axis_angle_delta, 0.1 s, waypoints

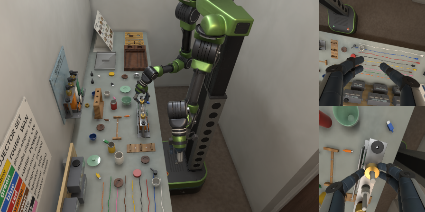R 369 -30 162, -4 -1 -100, -95 -32 5, 29, tips 0 -25 146, 12 21 146, -12 21 147. L 266 617 416, 0 0 -100, -9 100 0, 36, tips 0 27 145, 12 -26 147, -12 -26 147. Base. Camera 465 1187 1288, -13 -71 -69, -99 12 7

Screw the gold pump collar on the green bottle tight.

right position: 0.0 0.0 0.0; rotation: 0.00 0.00 -1.00 43.4; gripper: 1.0; thumb: 0.0 2.8 -1.3; index: 0.0 -1.9 -0.8; middle: 0.0 -2.1 -0.9
left position: 0.1 0.1 -0.1; rotation: -0.35 0.80 0.49 0.1; gripper: 3.6; thumb: 0.0 0.0 0.0; index: 0.0 0.0 0.0; middle: 0.0 0.0 0.0
base: 0.0 0.0 0.0
